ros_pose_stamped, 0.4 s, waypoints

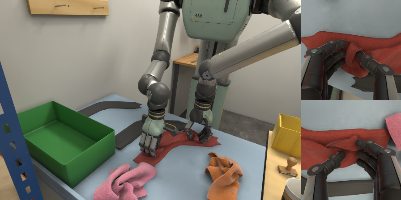R 561 -5 23, 4 0 -100, 100 0 4, 20, tips 0 -20 145, 23 18 147, 0 18 146, -23 18 147. L 381 107 21, 1 0 -100, 56 -83 0, 20, tips 0 19 145, 23 -18 147, 0 -18 147, -23 -18 147. Base. Camera 1044 272 506, -76 -47 -44, -55 83 5
right_pose: {position: {x: 0.5607, y: -0.0045, z: 0.0225}, orientation: {x: 0.708, y: 0.706, z: 0.012, w: 0.015}}
right_gripper: {position: 0.0204}
right_thumb: {thumb_x: 0.0000, thumb_y: -0.0199, thumb_z: 0.1448}
right_index: {index_x: 0.0230, index_y: 0.0181, index_z: 0.1467}
right_middle: {middle_x: 0.0000, middle_y: 0.0181, middle_z: 0.1461}
right_ring: {ring_x: -0.0230, ring_y: 0.0180, ring_z: 0.1469}
left_pose: {position: {x: 0.3812, y: 0.1065, z: 0.0215}, orientation: {x: 0.956, y: 0.293, z: 0.004, w: 0.001}}
left_gripper: {position: 0.0196}
left_thumb: {thumb_x: 0.0000, thumb_y: 0.0193, thumb_z: 0.1450}
left_index: {index_x: 0.0230, index_y: -0.0180, index_z: 0.1467}
left_middle: {middle_x: 0.0000, middle_y: -0.0180, middle_z: 0.1467}
left_ring: {ring_x: -0.0230, ring_y: -0.0180, ring_z: 0.1466}
base: {forward: 0.0000, left: 0.0000, turn_left: 0.000}

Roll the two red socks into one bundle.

right_pose: {position: {x: 0.5635, y: -0.0051, z: 0.0205}, orientation: {x: 0.708, y: 0.706, z: 0.009, w: 0.012}}
right_gripper: {position: 0.0331}
right_thumb: {thumb_x: 0.0000, thumb_y: -0.0258, thumb_z: 0.1447}
right_index: {index_x: 0.0230, index_y: 0.0211, index_z: 0.1467}
right_middle: {middle_x: 0.0000, middle_y: 0.0252, middle_z: 0.1471}
right_ring: {ring_x: -0.0230, ring_y: 0.0244, ring_z: 0.1466}
left_pose: {position: {x: 0.3790, y: 0.1099, z: 0.0195}, orientation: {x: 0.956, y: 0.293, z: 0.002, w: 0.000}}
left_gripper: {position: 0.0325}
left_thumb: {thumb_x: 0.0000, thumb_y: 0.0270, thumb_z: 0.1451}
left_index: {index_x: 0.0230, index_y: -0.0211, index_z: 0.1466}
left_middle: {middle_x: 0.0000, middle_y: -0.0229, middle_z: 0.1465}
left_ring: {ring_x: -0.0230, ring_y: -0.0237, ring_z: 0.1463}
base: {forward: -0.0002, left: -0.0003, turn_left: 0.000}
